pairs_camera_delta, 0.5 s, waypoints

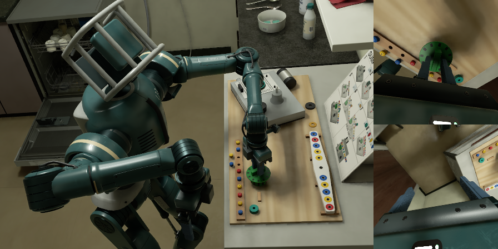R 27 222 1102, 13 74 66, 36 -66 66, 110. L 243 151 1540, 13 74 66, 40 57 -72, 25. Base. Camera 1236, -13 -74 -66

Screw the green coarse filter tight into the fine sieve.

L: position x=+2 y=+6 z=+6 rotation rx=+0.0 ry=+0.4 rz=+0.3 grip=-23 | base forward=+0 left=+0 turn_left=+0.0
